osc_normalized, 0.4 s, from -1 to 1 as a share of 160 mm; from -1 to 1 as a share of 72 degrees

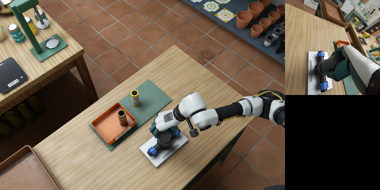R 445 -383 990, 0 1 -100, 99 15 0, 46, tips 15 17 124, 22 78 125, 4 79 125, -13 71 122, -28 73 109. Base. Camera 472 69 2012, 6 -53 -84, -100 -3 -5

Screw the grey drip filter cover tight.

[0.011, -0.005, 0.000, -0.003, 0.002, -0.541, 0.35, 0.000, 0.000, 0.000, 0.000, 0.000, 0.000, 0.000, 0.000, 0.000, 0.000, 0.000, 0.000, 0.000, 0.000, 0.000, 0.000, 0.000, 0.000]
